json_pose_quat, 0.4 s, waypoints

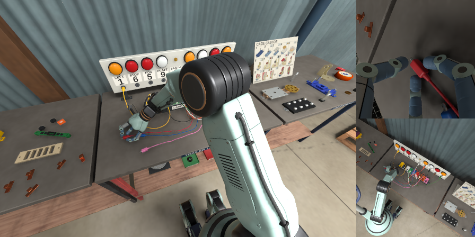R 470 325 21, -1 74 -67, 1 -67 -74, 25, tips 0 -20 147, 18 10 147, -18 10 147. Base. Head -18 50. Camera 54 186 567, 61 -20 -76, -31 -95 0
{"arm": {"position": [0.470, 0.325, 0.021], "rotation": [0.407, -0.914, -0.007, 0.004], "gripper": 0.025, "thumb": [0.000, -0.020, 0.147], "index": [0.018, 0.010, 0.147], "middle": [-0.018, 0.010, 0.147]}, "base": [0.000, 0.000, 0.000], "head": [-0.319, 0.867]}

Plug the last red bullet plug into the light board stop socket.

{"arm": {"position": [0.470, 0.325, 0.016], "gripper": 0.000, "thumb": [0.000, 0.003, 0.137], "index": [-0.008, -0.004, 0.132], "middle": [0.009, -0.005, 0.131]}, "head": [-0.317, 0.866]}
